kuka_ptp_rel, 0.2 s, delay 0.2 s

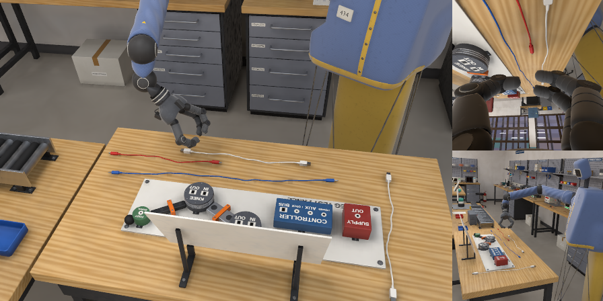R joints 99 48 -108 93 -61 42 -56, 758 -210 127, -26 59 -77, -94 -32 8, 23, tips 0 -24 158, 15 22 160, -15 22 160. Torso joints 716. Base. Camera 1448 573 1028, -53 -51 -68, -66 75 -5

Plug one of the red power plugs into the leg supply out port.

PTP_REL {A1 1.13, A2 -4.22, A3 -2.87, A4 4.21, A5 -2.63, A6 -12.03, A7 0.91}
GRIP(26.2)
